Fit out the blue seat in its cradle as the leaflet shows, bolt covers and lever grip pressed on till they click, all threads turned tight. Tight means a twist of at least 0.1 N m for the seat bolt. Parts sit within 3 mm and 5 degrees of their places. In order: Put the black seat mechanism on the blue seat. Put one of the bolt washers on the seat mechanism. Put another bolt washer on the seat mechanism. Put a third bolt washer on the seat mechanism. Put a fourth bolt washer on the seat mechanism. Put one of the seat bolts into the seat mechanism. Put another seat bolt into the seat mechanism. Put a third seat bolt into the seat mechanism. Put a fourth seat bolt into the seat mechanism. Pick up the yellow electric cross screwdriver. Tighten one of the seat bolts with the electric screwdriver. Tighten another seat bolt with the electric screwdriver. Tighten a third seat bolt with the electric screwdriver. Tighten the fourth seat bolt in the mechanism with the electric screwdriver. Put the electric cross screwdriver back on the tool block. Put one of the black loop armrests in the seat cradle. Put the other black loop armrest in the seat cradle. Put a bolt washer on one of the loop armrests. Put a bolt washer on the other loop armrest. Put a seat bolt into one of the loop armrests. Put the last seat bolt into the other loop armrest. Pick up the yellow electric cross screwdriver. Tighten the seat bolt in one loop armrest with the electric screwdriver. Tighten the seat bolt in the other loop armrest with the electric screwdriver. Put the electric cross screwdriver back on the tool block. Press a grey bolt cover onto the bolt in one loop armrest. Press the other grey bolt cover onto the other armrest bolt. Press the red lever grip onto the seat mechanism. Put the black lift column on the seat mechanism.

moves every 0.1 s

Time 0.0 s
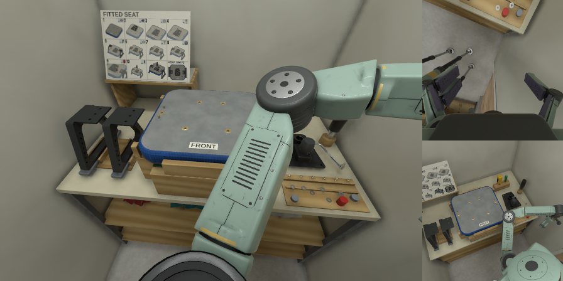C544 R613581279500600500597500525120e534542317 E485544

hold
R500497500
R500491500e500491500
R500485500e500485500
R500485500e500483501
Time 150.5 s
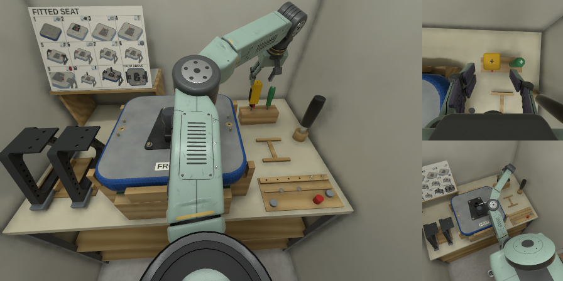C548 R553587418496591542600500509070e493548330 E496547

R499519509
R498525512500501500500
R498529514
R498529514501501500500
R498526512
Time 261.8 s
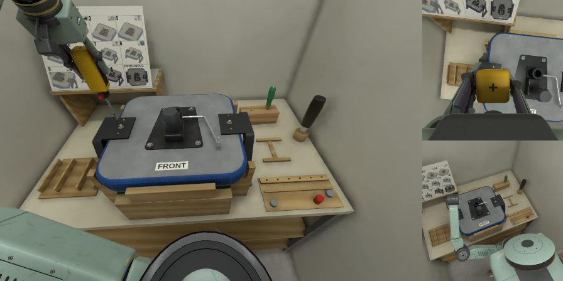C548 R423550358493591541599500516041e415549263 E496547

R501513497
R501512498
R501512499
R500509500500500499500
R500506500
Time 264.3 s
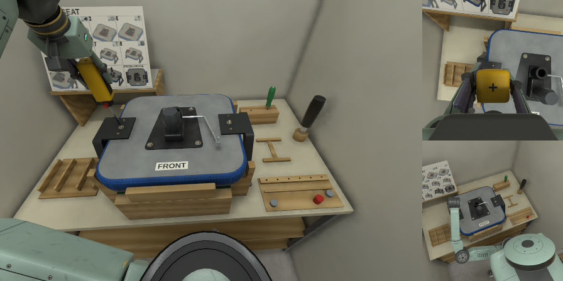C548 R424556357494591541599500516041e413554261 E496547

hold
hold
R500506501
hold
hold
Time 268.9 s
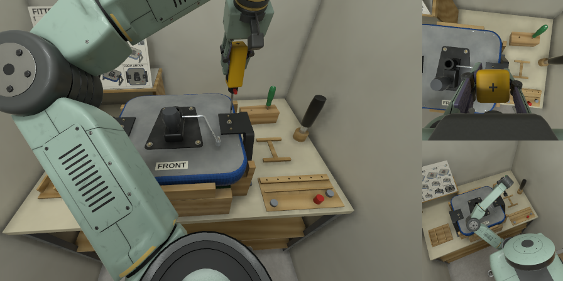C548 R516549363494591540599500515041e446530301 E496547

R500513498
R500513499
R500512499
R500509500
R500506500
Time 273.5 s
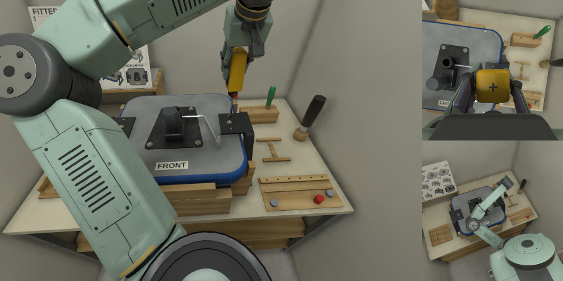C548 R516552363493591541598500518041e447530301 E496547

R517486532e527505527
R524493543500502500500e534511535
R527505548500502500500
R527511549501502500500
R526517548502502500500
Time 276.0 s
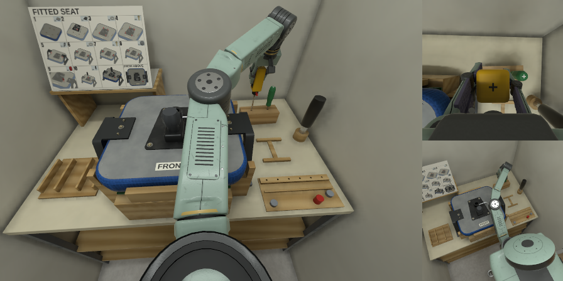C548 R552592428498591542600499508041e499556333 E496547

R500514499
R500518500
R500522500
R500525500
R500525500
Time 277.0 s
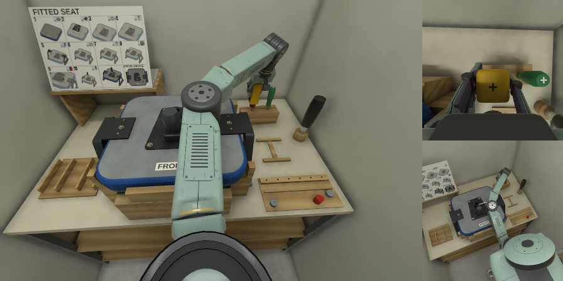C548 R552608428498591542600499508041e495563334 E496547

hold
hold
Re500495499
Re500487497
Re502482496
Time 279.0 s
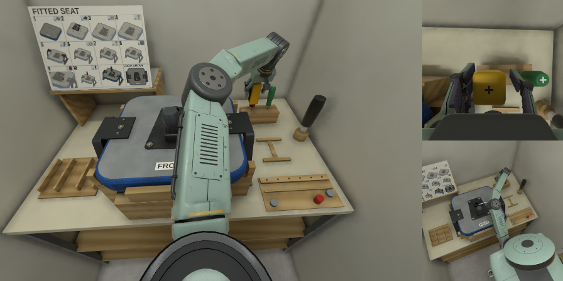C548 R552608428497591542600499508070e497551332 E496547

R501475489
R501468485500500500467
R501463482e490483494
R501465477499500500500e486490496
R501477465497501500500e477499498
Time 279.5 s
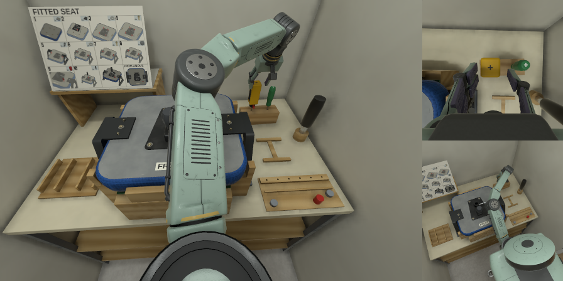C548 R552592420498591542600499508056e492544329 E496547

R502490452495502501500e471508499
R501503447494502501500e470510499
R502511443493502501500e471506496
R501518443493503500500
R502522444493503500500
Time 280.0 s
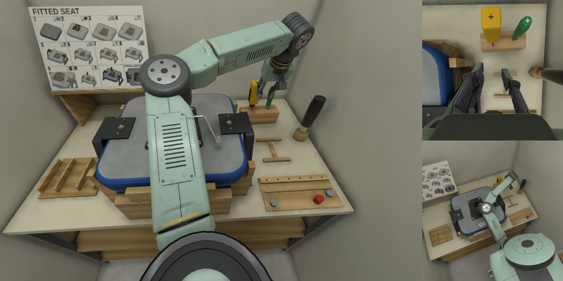C548 R553591396498594535600501504036e477546327 E496547

R501525445492503501500
R502526446492503501500
R502527447492502500500
R502528447493502500500
R502530448493503500500
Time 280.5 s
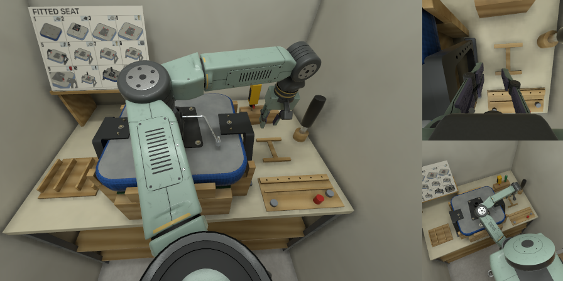C548 R554605366499597524600501499037e468548325 E496547

R502531447493503500500
R502531447492503500500
R502531448492503500500
R501531449493503500500
R501531450493503500500
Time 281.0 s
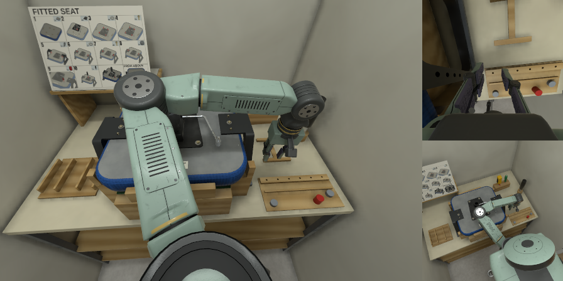C548 R554619342500599514600501494037e465554325 E496547

R501531450493503500500
R502531450493503500500
R502530453494502500500
R502526460495502500500
R501519471496502499500
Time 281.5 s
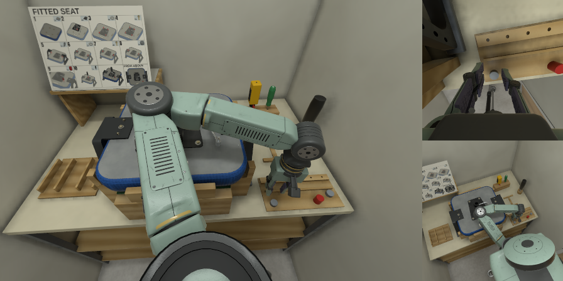C548 R555636316500600503599500489036e467561328 E496547

R500512482497501499500
R500505492
R500501498499500500500
hold
hold
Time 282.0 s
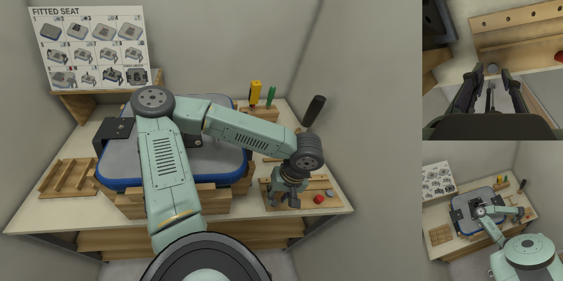C548 R555639311501600500599499488036e467563329 E496547

R500500500
hold
Re502493499
Re504481497
Re506471495
Re507469494
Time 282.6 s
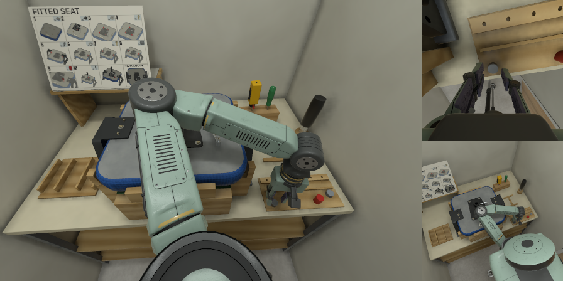C548 R555639311501600500599499488037e469556328 E496547

Re507473494
hold
R500500500
hold
hold
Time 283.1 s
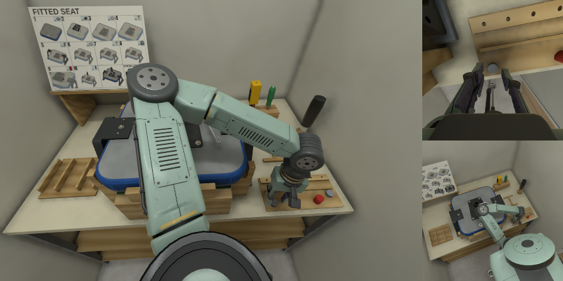C548 R555639311501600500599499488036e470550326 E496547

R501506500
R501512500500500501500
R501516500
R500514500
R500509499
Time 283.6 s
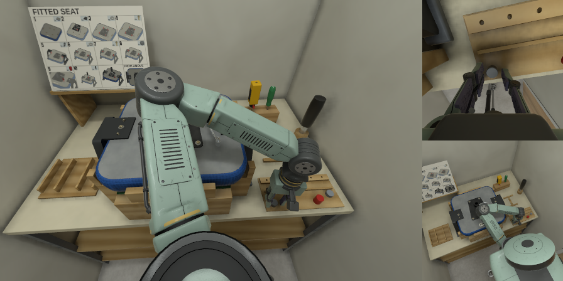C548 R556644311500600500599500488037e473552328 E496547

hold
hold
hold
R500500500500500500481
hold
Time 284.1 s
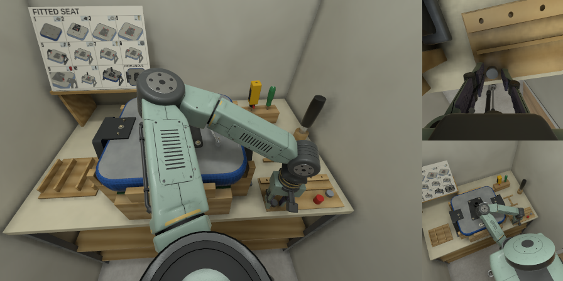C548 R556645311500600500599500488033e473553328 E496547

hold
hold
hold
hold
hold
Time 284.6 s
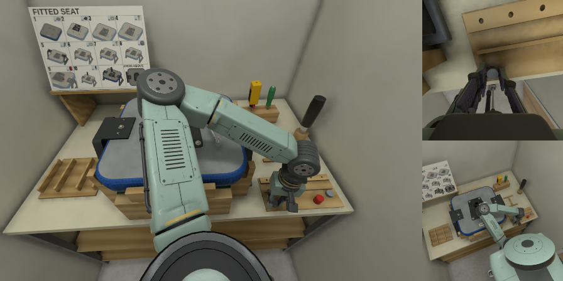C548 R556645311500600500599500488024e473553328 E496547

R500499500500500500490
hold
hold
hold
hold
R500494500
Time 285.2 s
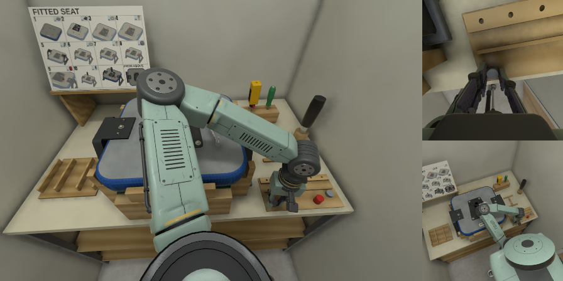C548 R556645311500600500599500488023e473553328 E496547

R500487500
R498475498500496500500e490500496
R496466495499492500500e486501495
R493455492499488500500e484492491
R490448491500485500500e482492490
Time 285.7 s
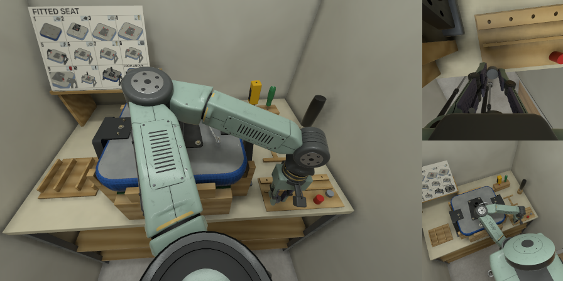C548 R554631309500600500600500497023e467550325 E496547

R485447490500484501500e479490487
R481448491499484501500e477495487
R475451492499484501500e473500486
R470454494499484500500
R463458496500484500500
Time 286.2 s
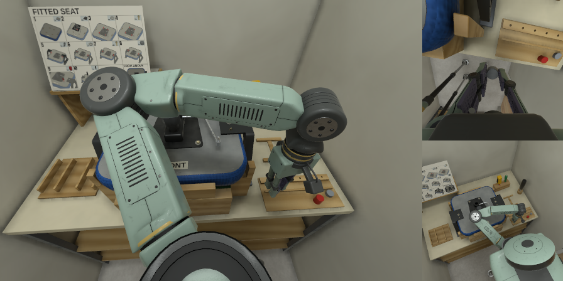C548 R543605305501600500597499525023e454548318 E496547

R458462498500485501500
R454468501499485501500
R450473504499484501500e456497455
R448478507499484501500e458499451
R446482509500484501500e461505450
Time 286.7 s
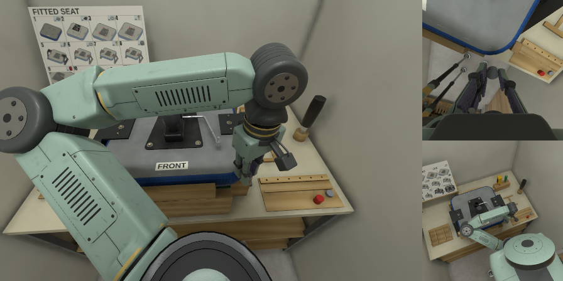C548 R520589306500600500586500551023e431546297 E496547

R446487512500484501500e465511452
R444490515499484501500e470502445
R444492517499484501500e476500446
R445494518500484501500e483496448
R447497520500484501500e488495453
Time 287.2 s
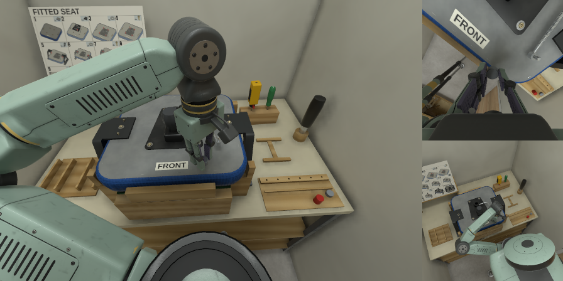C548 R492584313501600499569500572023e417549271 E496547

R447498522500484501500e492497462
R447499523500484501500e494501472
R448500524501484501500e496499476
R448501526501484501500e498498483
R448502527501484501500
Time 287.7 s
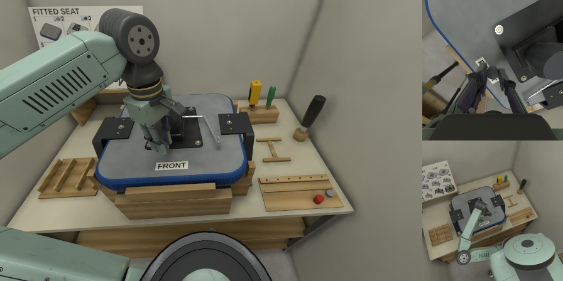C548 R466584325501600499546501589023e414548256 E496547

R449503528500484501500
R449503530500484502500
R451503531500484502500
R451503532501484501500
R452503533501484501500
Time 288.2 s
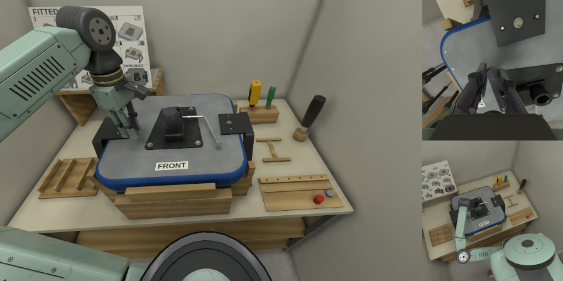C548 R441585340500600498521502598023e414549258 E496547

R452503534501484501500
R457503532500486502500
R462503528501487502500
R472502522501490501500
R482501514501494501500
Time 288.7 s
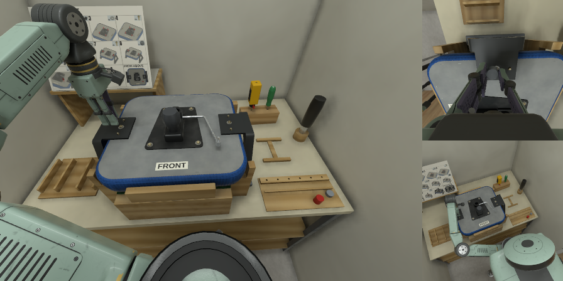C548 R421586354500600499497501600023e416550268 E496547

R492501507
R497500503500499501500
hold
R500500500
R501501500
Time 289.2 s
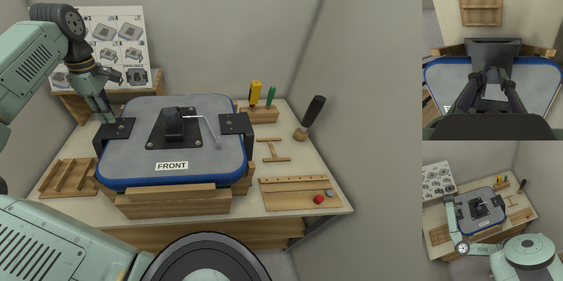C548 R419586356499600499495501600023e417550270 E496547

R503503500
R507505499
R511509498
R514511498501500500500
R511513498
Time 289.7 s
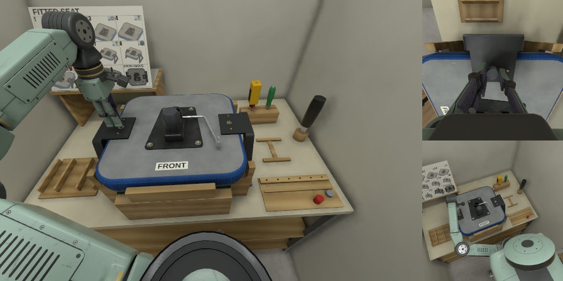C548 R423589356499600499494501600023e416551269 E496547

R506512499
R502510500
R501508501
R500505501
R499502502
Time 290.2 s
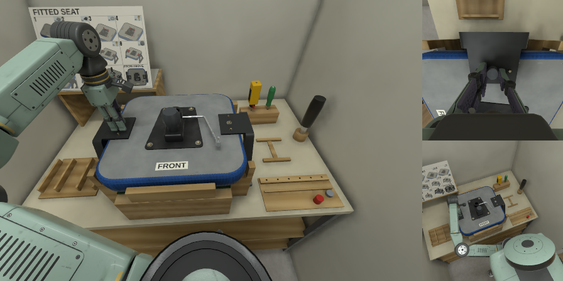C548 R424594356499600500494500600023e415553269 E496547

R498502503
R498502503
R500502502
hold
hold
R500502501500500500510
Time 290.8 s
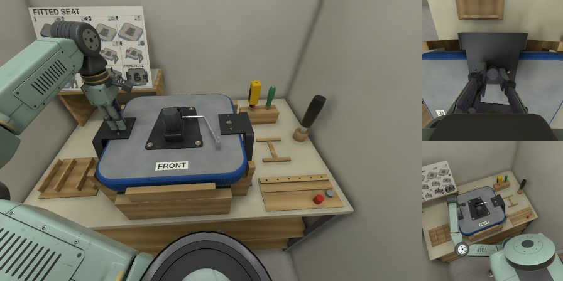C548 R424594356499600499494501600023e415553269 E496547

R500501500500500500509
R500499500
R500494500
R500491500
R500492500
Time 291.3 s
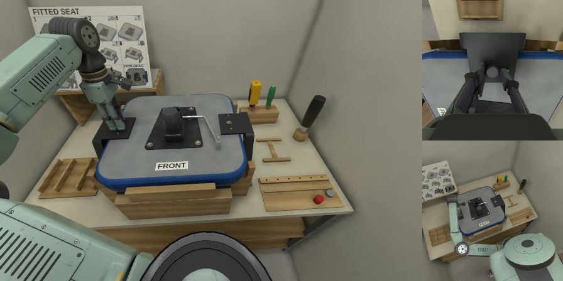C548 R424592356499600499494501600033e415552269 E496547

R500495500
hold
hold
R500500500500500500468
hold
hold
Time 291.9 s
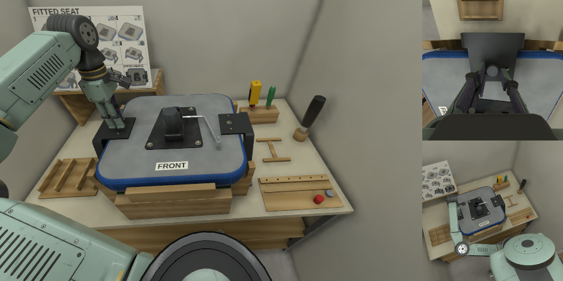C548 R424591356499600499494501600027e416552270 E496547

hold
hold
hold
hold
hold
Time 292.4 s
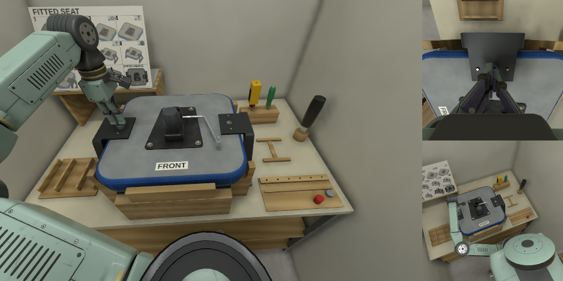C548 R424591356499600499494501600000e416552270 E496547

R500501500
R500503500
R500505500
R500506500
R500505500
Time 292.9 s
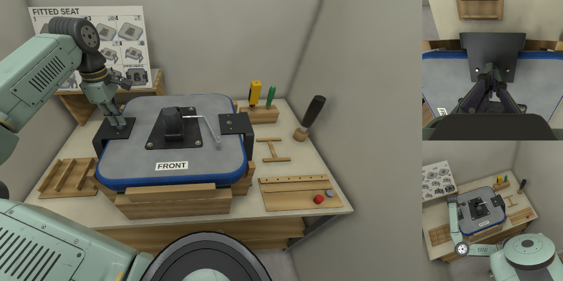C548 R424592356499600499494501600000e415552269 E496547

R499505500
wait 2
R500508500
R500512500
R500515500
R499518500
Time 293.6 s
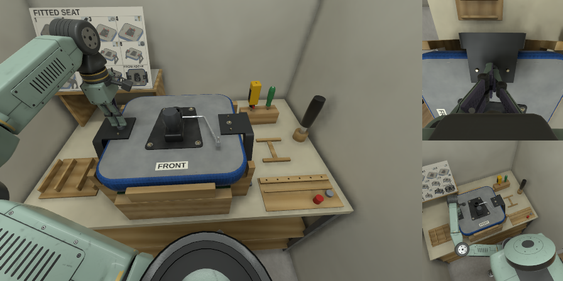C548 R424592357499600500495500600000e415553270 E496547

hold
R499517500
R499511500
R499505500
R500504500
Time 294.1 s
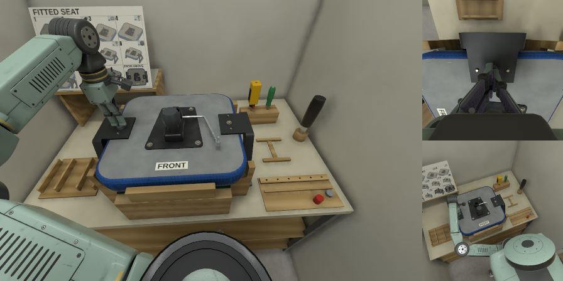C548 R424592356499600499494501600000e415552269 E496547

hold
hold
R499502500500500500514
R499499500
R500494500
R501487500500501500531
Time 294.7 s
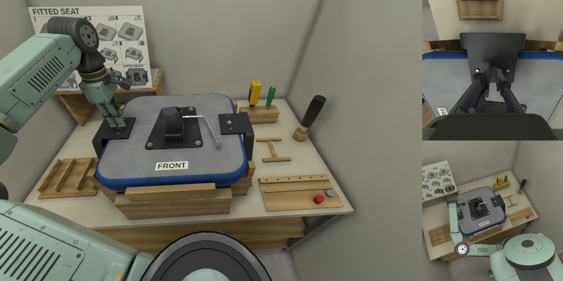C548 R424591356499600499494501600015e416552269 E496547

R506475499500503500500
R513465497500505500500
R525461495500507500500
R536462493500508500500
R545468492500509499500
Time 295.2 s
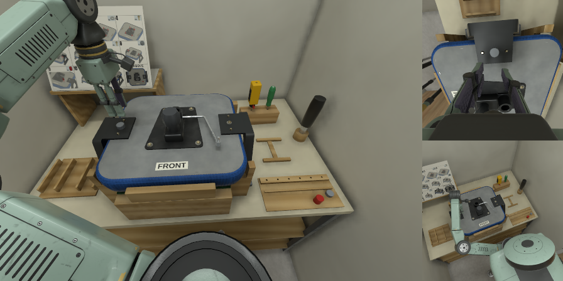C548 R433575354499600500504500600037e419544270 E496547

R549473491499509499500
R552478490499509499500
R554483489500509499500e510485506
R556488489500510499500
R556493489500509499500
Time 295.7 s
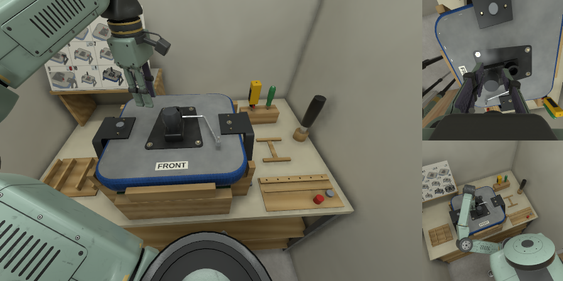C548 R460564349500600500520500598037e424536273 E496547

R556497490500509499500
R557500489500509499500
R555503489500509499500
R555507489500509499500e513493517
R555510490500509499500e514496521
